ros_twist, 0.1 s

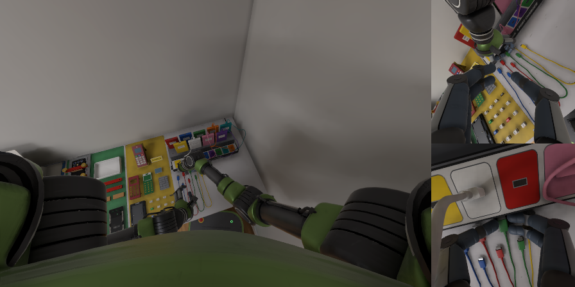R 407 179 4, 15 -4 -99, 21 -97 7, 13, tips 0 -15 129, 12 15 130, -12 15 130. L 244 155 164, 77 13 -63, -37 -71 -60, 26, tips 0 22 145, 12 -21 147, -12 -21 147. Base. Head 3 62. Camera 96 6 953, 47 2 -88, 5 -100 0

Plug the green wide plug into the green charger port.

right_twist: {linear: {x: 0.000, y: 0.000, z: 0.000}, angular: {x: 0.00, y: 0.00, z: 0.00}}
right_gripper: {position: 0.012}
right_thumb: {thumb_x: 0.000, thumb_y: 0.020, thumb_z: 0.010}
right_index: {index_x: 0.000, index_y: -0.019, index_z: 0.005}
right_middle: {middle_x: 0.000, middle_y: 0.000, middle_z: 0.000}
left_twist: {linear: {x: 0.000, y: 0.000, z: 0.000}, angular: {x: 0.00, y: 0.00, z: 0.00}}
left_gripper: {position: 0.026}
left_thumb: {thumb_x: 0.000, thumb_y: 0.000, thumb_z: 0.000}
left_index: {index_x: 0.000, index_y: 0.000, index_z: 0.000}
left_middle: {middle_x: 0.000, middle_y: 0.000, middle_z: 0.000}
cmd_vel: {linear: {x: 0.000, y: 0.000}, angular: {z: 0.00}}
head: {pan: 0.00, tilt: 0.00}
